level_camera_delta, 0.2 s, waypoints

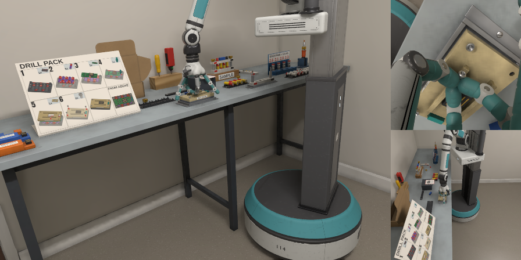R -26 318 1369, 0 100 0, -29 0 96, 1, tips 0 -7 133, 94 -30 143, 7 6 133, -7 5 133, -98 -31 141. Base. Camera 1183, -3 34 94, 100 8 0

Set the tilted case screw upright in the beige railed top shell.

R500500500500500500512t500492500i513496491m502506500r498507500l492497494
